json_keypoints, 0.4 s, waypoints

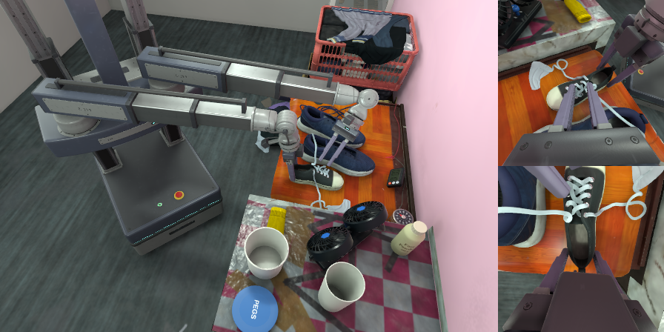R 569 415 33, 15 15 -98, 69 -72 0, 49. L 622 503 96, 16 -69 -71, -92 -37 15, 22. Camera 1034 -57 912, -52 31 -80, 53 85 -1
{"right": {"points": [550.8, 397.4, 149.9, 544.9, 439.7, 32.6, 592.5, 389.9, 32.5]}, "left": {"points": [602.8, 585.0, 181.3, 603.0, 494.8, 99.4, 641.5, 510.4, 93.1]}}

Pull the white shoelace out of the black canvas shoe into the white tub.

{"right": {"points": [551.8, 396.5, 149.8, 548.6, 435.8, 32.4, 590.8, 391.5, 32.3]}, "left": {"points": [603.3, 582.6, 179.9, 607.6, 495.1, 96.4, 636.9, 507.1, 91.4]}}
